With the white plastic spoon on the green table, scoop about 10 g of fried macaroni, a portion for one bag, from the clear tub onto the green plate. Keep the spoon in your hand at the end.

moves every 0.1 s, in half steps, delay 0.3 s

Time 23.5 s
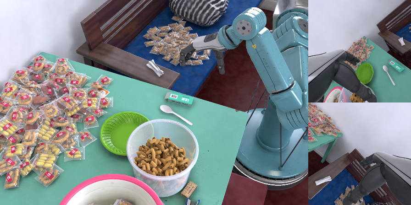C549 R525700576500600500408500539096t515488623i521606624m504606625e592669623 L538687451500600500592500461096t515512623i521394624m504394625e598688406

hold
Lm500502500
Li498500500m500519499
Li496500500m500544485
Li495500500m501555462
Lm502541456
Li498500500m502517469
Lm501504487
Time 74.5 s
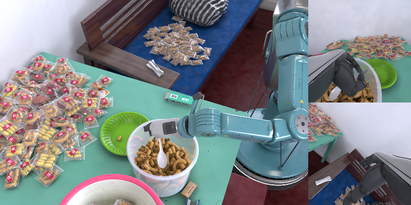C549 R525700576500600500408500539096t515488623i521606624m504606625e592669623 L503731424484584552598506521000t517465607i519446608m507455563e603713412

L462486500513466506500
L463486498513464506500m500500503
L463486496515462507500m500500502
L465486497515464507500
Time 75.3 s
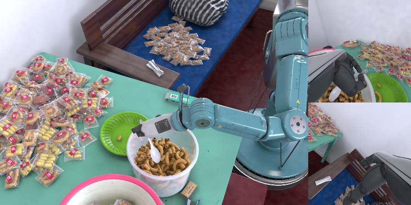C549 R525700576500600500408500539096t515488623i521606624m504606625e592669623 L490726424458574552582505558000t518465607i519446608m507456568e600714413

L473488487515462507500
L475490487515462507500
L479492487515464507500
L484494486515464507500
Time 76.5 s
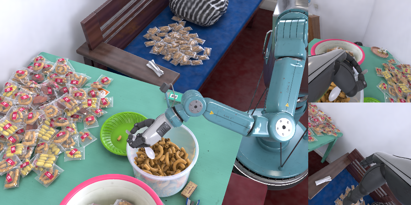C549 R525700576500600500408500539096t515488623i521606624m504606625e592669623 L482727414422555528530493595000t518465607i519446608m507456568e595724420

L514530496493500477500
L511530498492500474500
L509530499491500470500
L507526498491500465500t502493496m500500501e473458480
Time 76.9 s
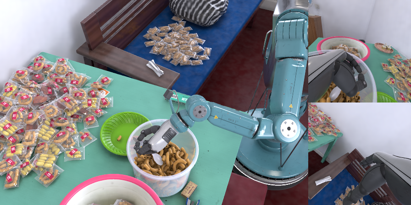C549 R525700576500600500408500539096t515488623i521606624m504606625e592669623 L487734413427563527529493596000t518465607i519446608m507456568e599725420

L507524498489500463500t502492495i501506497e467452480
L505522497489500463500e461450485
L503518499489500463500t502491495i501507497e455448489
L503514499489500463500t501490495i500508496m500500499e452444492
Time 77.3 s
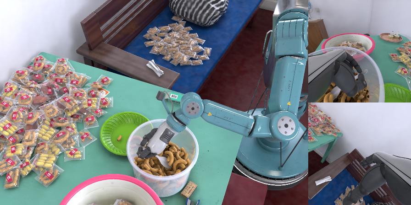C549 R525700576500600500408500539096t515488623i521606624m504606625e592669623 L489740412440577523527493596000t518465607i520446608m507456568e596720417

L502512501489502465500e453442495
L503508499491502465500t502490494i501509495e454438497
L504502499492500468500
L505496497491500472500
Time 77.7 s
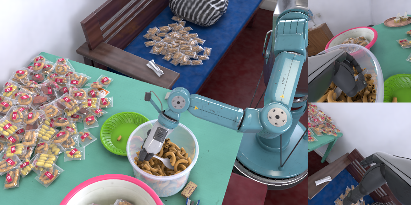C549 R525700576500600500408500539096t515488623i521606624m504606625e592669623 L491745412466593515525493597000t517465606i519445609m507456568e587709414

L505488497491500476500
L505480497494500481500t501489494i500511493m500500499
L497466501498500489500e480494510
L491456503
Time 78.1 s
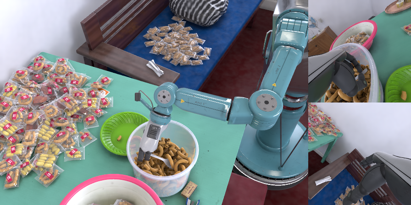C549 R525700576500600500408500539096t515488623i521606624m504606625e592669623 L493746411487599509524494597000t519465606i521445609m507456568e578696415

L484448505501500503500t501487493i498512492
L477448507503500505500
L468454508500500500500
L460462512497500495500
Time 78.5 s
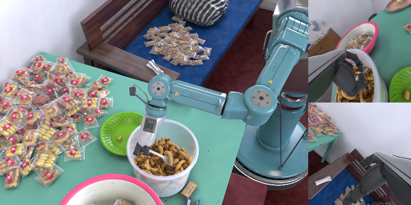C549 R525700576500600500408500539096t515488623i521606624m504606625e592669623 L492738411494600507524494597000t519465606i524446609m507456567e573694417

L455470514496500492500t503486492i503513491m500500499
L459474514497500491500
L476484509t503485491i503514490m500500499
L491494503
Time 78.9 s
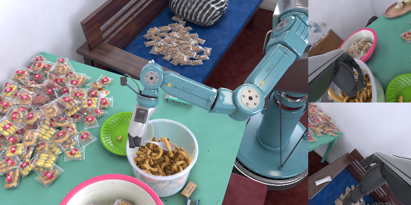C549 R525700576500600500408500539096t515488623i521606624m504606625e592669623 L485729413495600507523494597000t517465606i519446609m507456567e566698423

Lt503484491i503515490m500500499
hold
Lt504483490i503516489m500499499
hold
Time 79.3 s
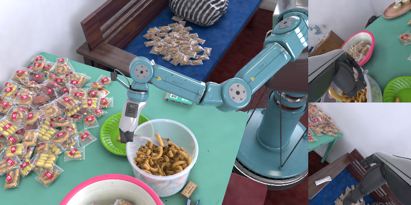C549 R525700576500600500408500539096t515488623i521606624m504606625e592669623 L481726415499600506523494597000t517464606i519446609m507456566e557698430

Lt504482489i504517487m500500499
hold
hold
Lt504481488i504518486m500500499
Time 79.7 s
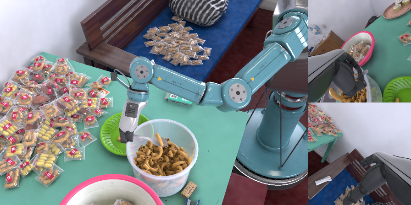C549 R525700576500600500408500539096t515488623i521606624m504606625e592669623 L481726415499600506523494597000t517464606i519446609m507455565e557698430

hold
hold
hold
hold
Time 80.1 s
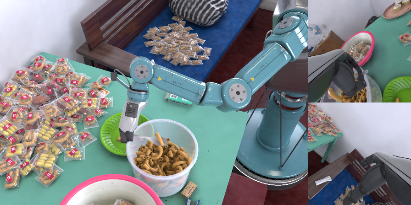C549 R525700576500600500408500539096t515488623i521606624m504606625e592669623 L481726415498600506523494597000t517464606i519446609m507456564e558698430

hold
hold
hold
hold
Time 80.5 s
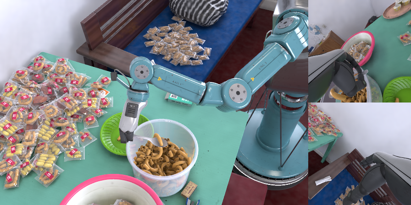C549 R525700576500600500408500539096t515488623i521606624m504606625e592669623 L481726415498600506523494597000t517464606i519446609m507456563e558698430

hold
hold
L489494521496504499500
L475490542494508500500
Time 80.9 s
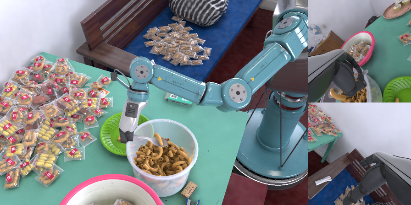C549 R525700576500600500408500539096t515488623i521606624m504606625e592669623 L481726415498600506523494597000t517464606i519446609m507456563e558698430

L467488554494512500500
L466490556494512500500
L465490560496514501500
L463492566496516499500
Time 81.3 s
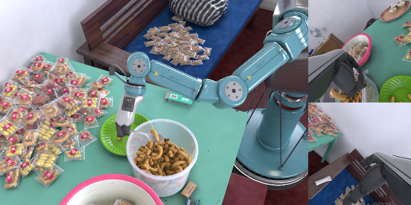C549 R525700576500600500408500539096t515488623i521606624m504606625e592669623 L478725420499600504527497596000t517464606i519446609m507455563e555698433

L461496573498518499500
L459500579499518502500
L457502583501520503500
L457502583501520503500
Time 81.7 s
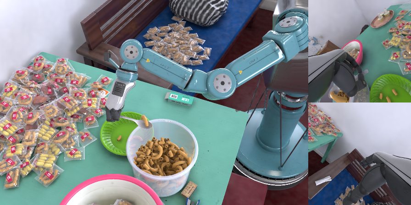C549 R525700576500600500408500539096t515488623i521606624m504606625e592669623 L470723433500600501537500593000t517464607i519446609m507456563e549698442

L461514578501520503500
L464528570501518503500
L471548554501512503500
L481564538503506503500
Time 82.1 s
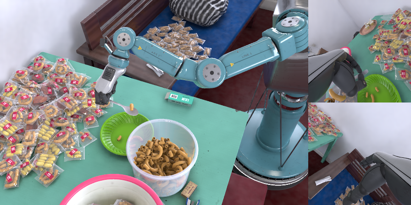C549 R525700576500600500408500539096t515488623i521606624m504606625e592669623 L461723450499600501550500587000t517464607i519446609m507456563e543697453

L491576520503502503500e506528506
L496580507503500503500
L497580503503498505500
L499578504503498505500
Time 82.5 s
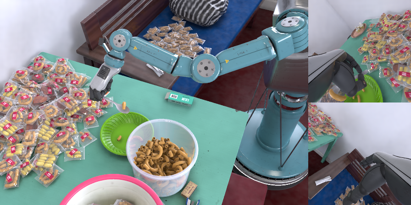C549 R525700576500600500408500539096t515488623i521606624m504606625e592669623 L456732460497600502556499583000t517464607i519446609m507456563e541700461

L497564501507498511500
L496546501513496517500
L496518499517494525500
L497492497520496528500
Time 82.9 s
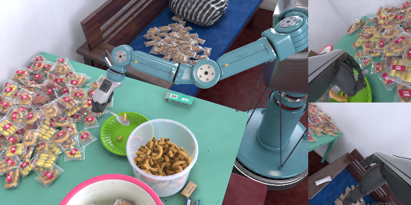C549 R525700576500600500408500539096t515488623i521606624m504606625e592669623 L455751462494600505555499583000t517464607i519446609m507456563e543707462

L500476494523496531500
L500470494523496531500
L503470492523496531500e535512446
L504472493523496531500e537510447
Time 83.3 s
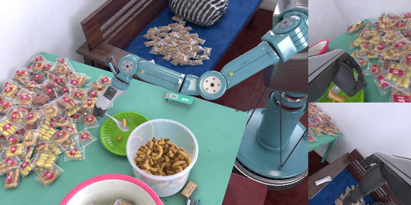C549 R525700576500600500408500539096t515488623i521606624m504606625e592669623 L453753462476596517553499585000t517465607i519446609m507456563e548713455

L508474490523496531500
L510476489523496531500
L511476487523494533500
L513478486523494533500
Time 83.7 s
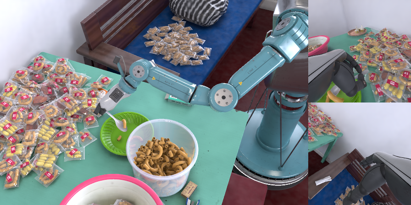C549 R525700576500600500408500539096t515488623i521606624m504606625e592669623 L453747461454584531551496586000t517465607i519446609m507456563e556717444

L515480486521496530500
L516482484521496530500t504481488i504518485m500499499
L518484483523496531500
L518488485521496530500
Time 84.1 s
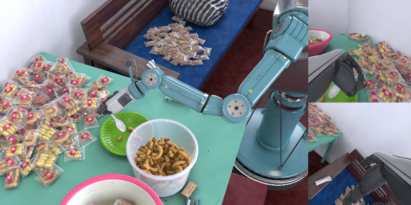C549 R525700576500600500408500539096t515488623i521606624m504606625e592669623 L455742459437567540549494587000t517465607i519446609m507456563e565720435

L511494491514498520500
hold
hold
hold
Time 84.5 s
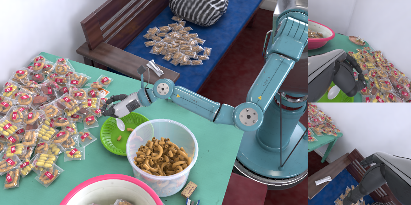C549 R525700576500600500408500539096t515488623i521606624m504606625e592669623 L458737455423543547548491587000t517465607i519446609m507455563e574725431

L504456487499490497500e491480489
L508412475499482497500e483462482
L510388470499478497500e477456482
L510392470499478496500e474458489
